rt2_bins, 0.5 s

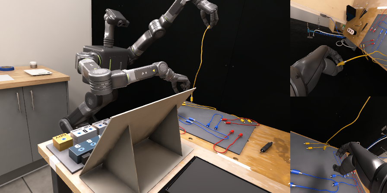R 555 14 1019, 26 34 -91, 54 72 42, 34, tips 15 22 124, 23 71 125, 6 71 125, -10 40 67, -21 39 60. L 612 185 1396, 20 50 -85, -93 38 0, 9, tips 14 -34 124, 24 -57 126, 6 -58 125, -10 -42 56, -22 -42 51. Base. Camera 809 -953 1292, -43 85 -32, 88 47 8

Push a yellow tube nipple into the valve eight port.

0 128 128 128 128 128 128 164 128 128 128 128 128 128 128 128 128 128 128 128 128 128 128 128 128 128 128 128 128 255 129 128 128 128 128 128 128 128 128 128 128 128 128 128 128 128 128 128
